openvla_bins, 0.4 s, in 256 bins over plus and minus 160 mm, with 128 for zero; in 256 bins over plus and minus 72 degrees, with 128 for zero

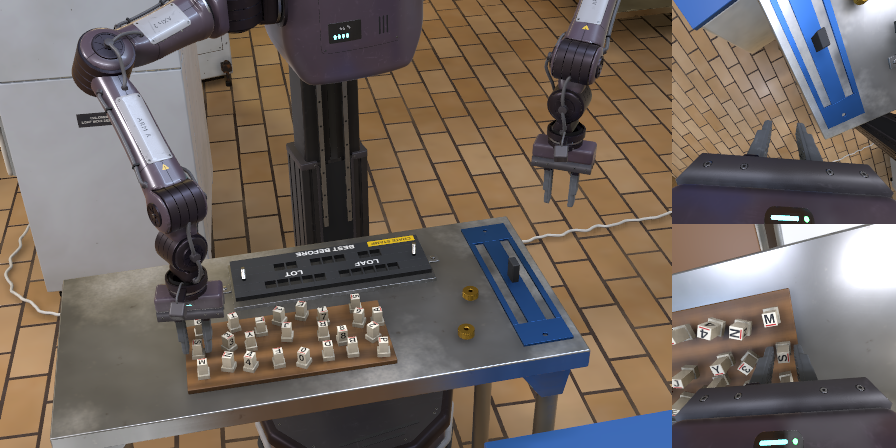R -241 209 1658, 4 83 55, -100 7 -3, 28. L 431 -51 1845, 4 83 55, -92 -18 34, 34. Base. Camera 1118, -4 -83 -55

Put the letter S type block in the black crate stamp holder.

128 128 128 128 128 128 0 128 128 128 128 128 128 79 128 128 128
